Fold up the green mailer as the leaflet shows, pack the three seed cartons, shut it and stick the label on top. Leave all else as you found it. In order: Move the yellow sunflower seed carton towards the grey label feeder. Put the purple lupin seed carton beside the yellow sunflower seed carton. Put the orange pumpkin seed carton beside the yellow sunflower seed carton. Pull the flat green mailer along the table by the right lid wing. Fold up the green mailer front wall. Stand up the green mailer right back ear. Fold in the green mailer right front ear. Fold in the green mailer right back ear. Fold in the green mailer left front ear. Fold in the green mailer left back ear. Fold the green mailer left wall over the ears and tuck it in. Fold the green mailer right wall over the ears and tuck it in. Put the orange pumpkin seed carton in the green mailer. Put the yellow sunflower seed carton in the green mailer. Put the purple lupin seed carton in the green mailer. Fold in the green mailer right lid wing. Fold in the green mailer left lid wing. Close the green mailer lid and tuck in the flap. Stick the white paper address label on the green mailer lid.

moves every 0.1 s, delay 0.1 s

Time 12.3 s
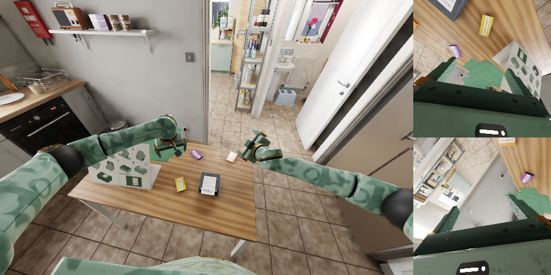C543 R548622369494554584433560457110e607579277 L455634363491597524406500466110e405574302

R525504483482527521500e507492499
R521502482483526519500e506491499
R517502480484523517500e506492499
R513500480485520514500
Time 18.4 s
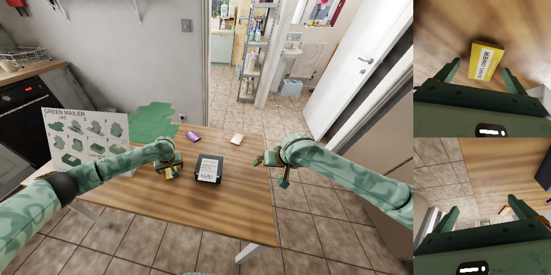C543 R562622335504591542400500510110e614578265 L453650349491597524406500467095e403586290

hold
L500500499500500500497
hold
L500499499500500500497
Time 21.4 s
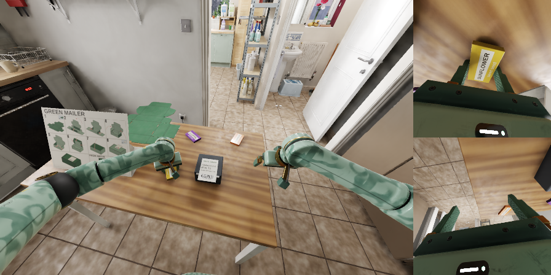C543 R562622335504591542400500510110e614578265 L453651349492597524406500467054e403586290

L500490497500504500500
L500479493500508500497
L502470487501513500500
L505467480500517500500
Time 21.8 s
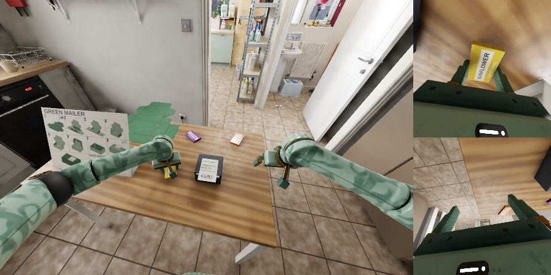C543 R562622335504591542400500510110e614578265 L453645347493597525403500474054e401585289

L509476469500519500500
L513487460500519500500
L515493454499519500500
L516494453499519500500
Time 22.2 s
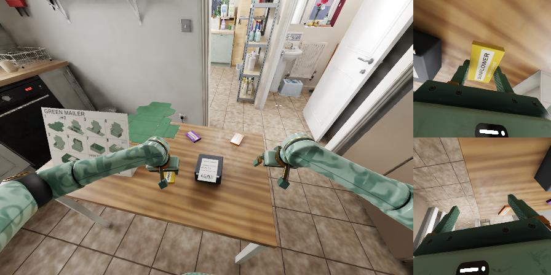C543 R562622335504591542400500510110e614578265 L457637333500596527400500501054e393581286

L516495452499519500500
L517495453499519500500
L519496456499519500500
L524497461500519500500
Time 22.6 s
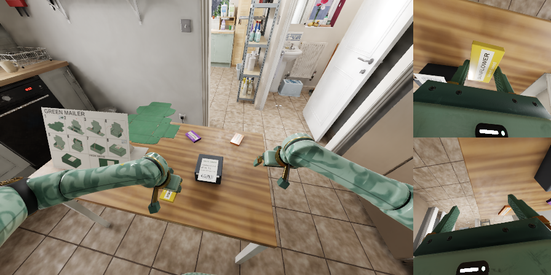C543 R562622335504591542400500510110e614578265 L465634312508597525405500531054e390583283

L533501474500519500500
L543504485499519500500
L547506493499518500500
L548506494500518500500
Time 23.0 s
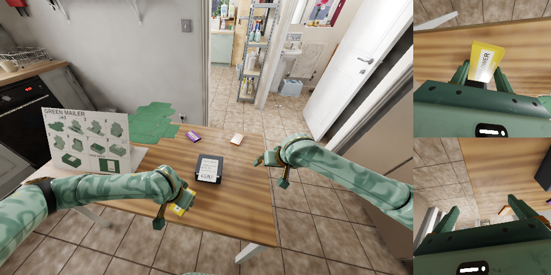C543 R562622335504591542400500510110e614578265 L482636304514597521417500556054e402588288

L549506494500519500500
L549506493500519499500
L547506494500519499500
L546506494500518499500
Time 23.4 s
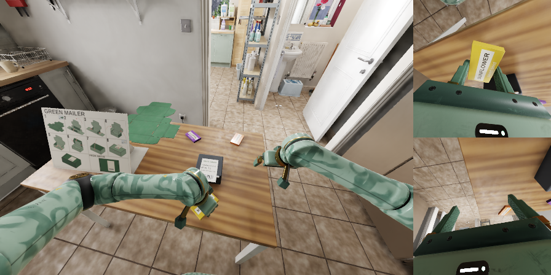C543 R562622335504591542400500510110e614578265 L499638302519597517433500574054e415591292

L539511495500515500500
L528516496500511500500
L514521497500506499500
L505524498
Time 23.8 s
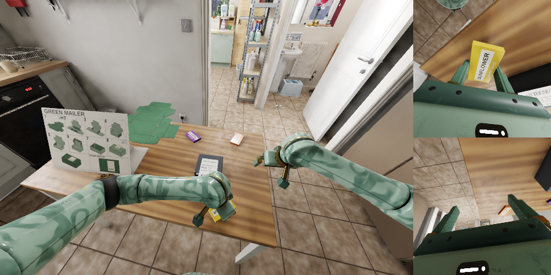C543 R562622335504591542400500510110e614578265 L514644301521597513449500586054e429594293

L500519499
L499510500
L499504500
L499501500500500500516
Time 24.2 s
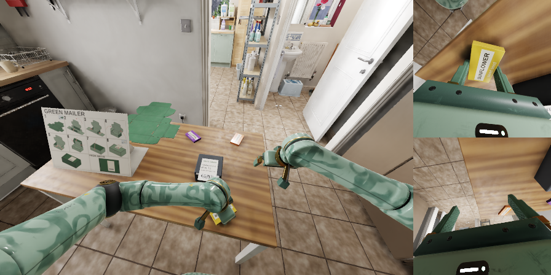C543 R562622335504591542400500510110e614578265 L515650300522597513449500586054e430598290

hold
hold
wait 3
L500489499501497500500
L500478500501494499500
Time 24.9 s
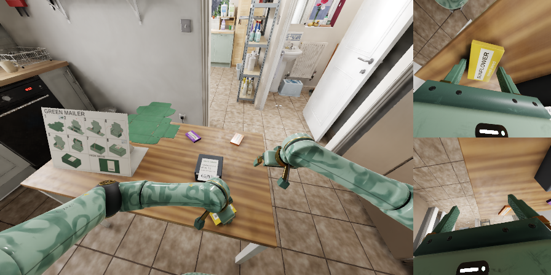C543 R562622335504591542400500510110e614578265 L514650300522597513449500586070e430597290

L497466501502490499500
L491460502502487499500
L478465504502486499500
L464473507502485499500
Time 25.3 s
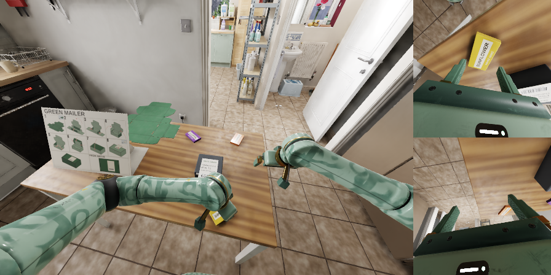C543 R562622335504591542400500510110e614578265 L512636301522596519437499577070e427593294

L455479509502485499500
L453481509502486499500
L453482510502486499500
L454483512502486499500
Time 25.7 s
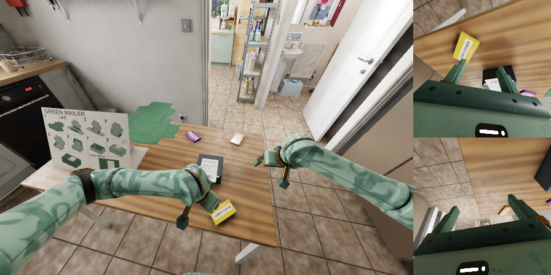C543 R562622335504591542400500509110e614578265 L496628304519595525424498564070e414588294

L458488520502485499500
L462493530503485499500
L467497538503485499500
L469499541502486499500
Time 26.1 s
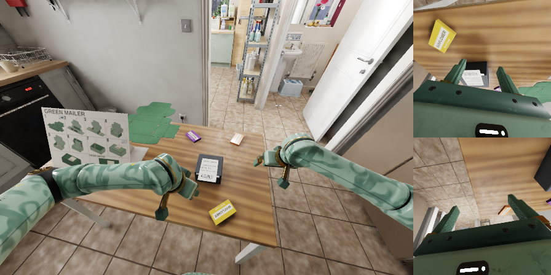C543 R562622335504591542400500510110e614578265 L479623312515593532412498547070e399582290

L469500542502486499500
L469499542503486499500
L470499542503485499500
L471499540503486499500
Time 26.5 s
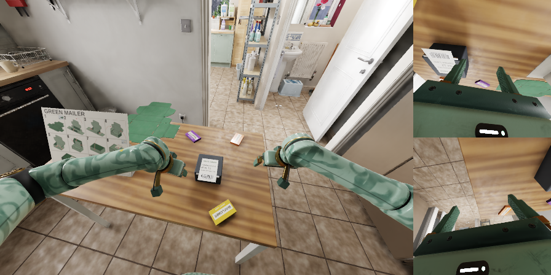C543 R562622335504591542400500510110e614578265 L465622330510592538404499527070e392578287

L476499533502488499500
L482499524502492499500
L491499512501496499500
L497499504
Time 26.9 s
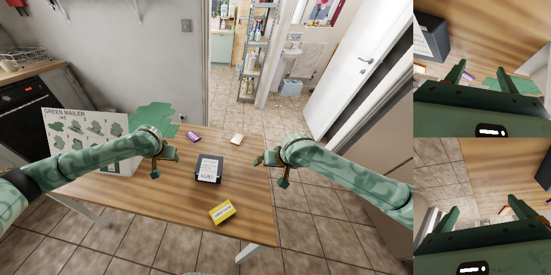C543 R562622335504591542400500510110e614578264 L455622344504591541401500511070e390577286

hold
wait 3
L501499498
hold
hold
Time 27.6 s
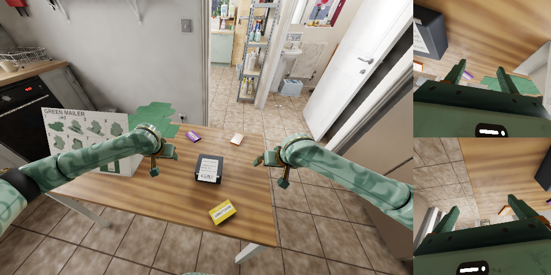C543 R562622335504591542400500510110e614578265 L455622345504591542400500510070e389577286

hold
L500499500
R500499499
Re501502502 Le500503502
R500499500
R500499500e502506504 Le499506504
Re503506504 L500498500e499506505
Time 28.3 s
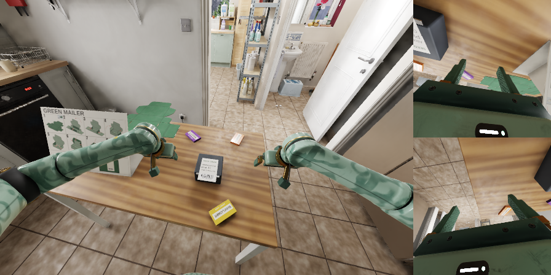C543 R562620335504591542400500510110e615578265 L455620344504591542400501510070e389576287

Re503508505 Le498508505
Re503507506 Le498507506
Re503508507 Le498509507
R500499500e503509508 Le498509508
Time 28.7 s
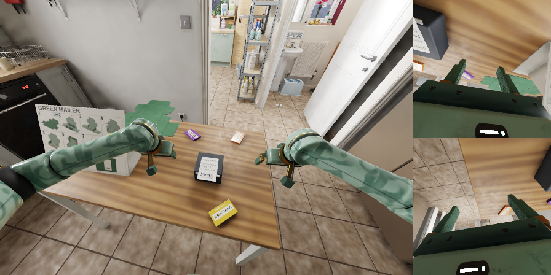C543 R561614332504591542400500509110e616576265 L455615342504591542400500510070e388574287

Re503510508 L500498500e498509508
Re504510509 Le498510509
Re504510510 Le498511510
Re504510511 Le498511511
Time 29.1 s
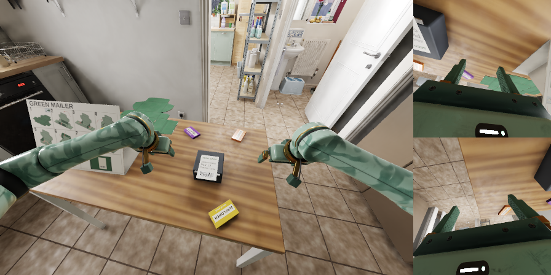C543 R561607329504591542400500509110e617572265 L454606338505591542400501510070e387571287

R499498500e504510511 Le498510512
Re504509512 Le498509512
Re504509512 Le499509512
Re504509511 L500499500e499509512
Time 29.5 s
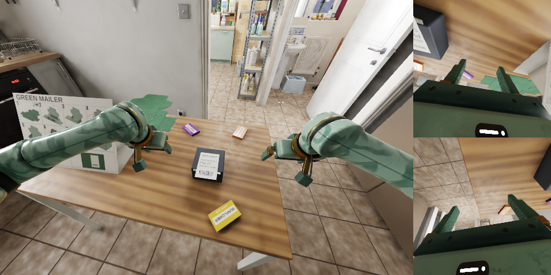C543 R561598325504590542400500509110e618567264 L454598334504591542400500510070e386565286

Re504508511 Le499508512
Re504507511 Le499507512
Re503507511 Le499507512
Re503507511 Le500507512
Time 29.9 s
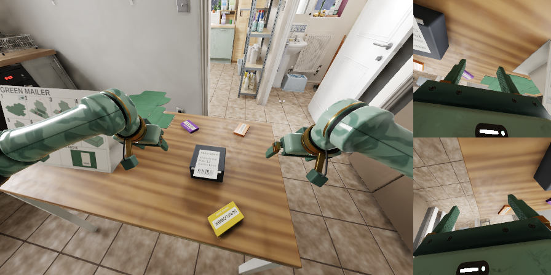C543 R560588320504591542400500509110e619561264 L453588329504591542400500510070e385559286

Re503506511 Le500506512
Re503505511 Le500505512
Re503505511 Le500505512
R500500500e503505511 Le500505511
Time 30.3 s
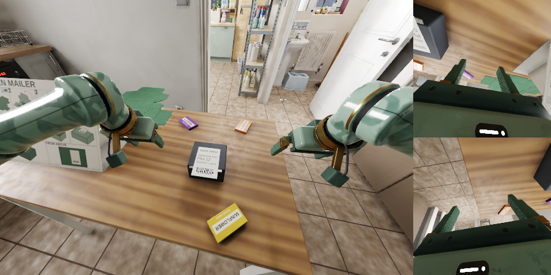C543 R560579315504590542400500509110e620554264 L453579324504591542400500510070e384552286

R500500500e503505510 Le500505511
Re502504510 L500500500e500505510
Re502504508 Le501504509
Re501503506 Le501503507
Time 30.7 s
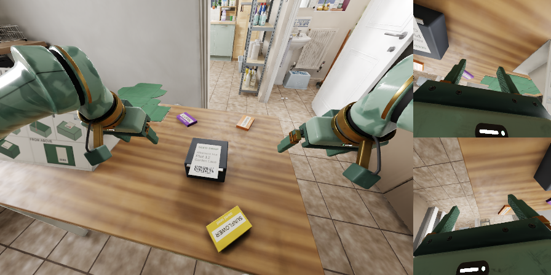C543 R559569309504590542400500509110e621546263 L452569319504591542400500510070e383545285

R499500499e501503505 Le500502505
Re501502504 Le500502504
R500501500e501502503 L500501500e500502504
Le500502503
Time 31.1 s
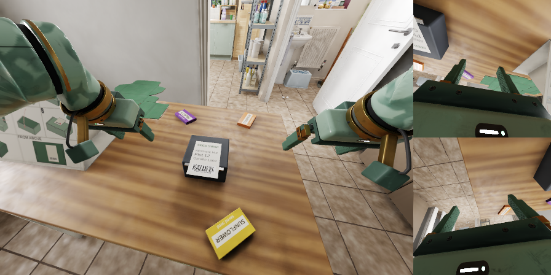C543 R559564306504591542400500509110e621541262 L452564316504591542400500510070e383540284

hold
hold
hold
hold
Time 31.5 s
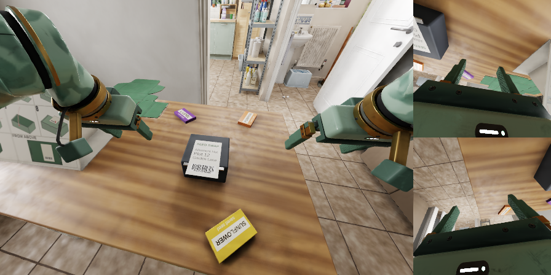C543 R559562305504591542400500509110e621539261 L452562314504591542400500510070e383539283

hold
hold
R498502508500502500497 L503502508501497500500
R495505519501503500500 L506504518501493500500
R492508533501506500497 L510508532502489501500
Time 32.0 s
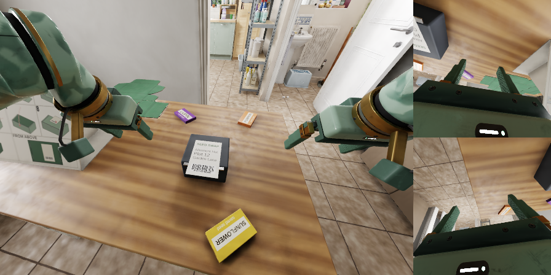C543 R559562306505591542401500510107e620540262 L452562316504591542400500508070e384539284

R490510542501508500500 L513509541503486501500
R489511547502509499497e473514529 L514510545503485501500e531508522
R488511548503508499500 L514510546503484501500e533509521
R488510548503508500497 L515510545503484501500e533508519
